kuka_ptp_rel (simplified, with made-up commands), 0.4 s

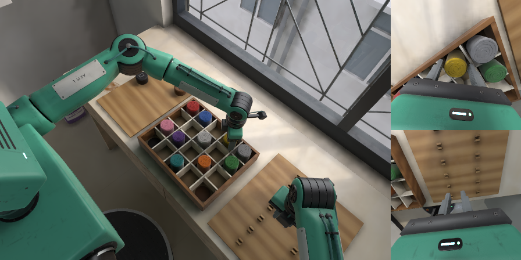R joints 103 71 -95 114 97 -94 43, 503 -382 189, 0 0 -100, 1 -100 0, 25. L joints 98 1 -112 68 106 -73 18, 648 -73 70, 0 0 -100, -71 -71 0, 64. Torso joints 566. Base. Camera 191 -337 935, 38 38 -85, 73 -68 2

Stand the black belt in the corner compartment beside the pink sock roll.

L: PTP_REL {A1 0.31, A2 0.04, A3 0.29, A4 0.07, A5 0.13, A6 -0.38, A7 0.02}
L: GRIP(64.2)
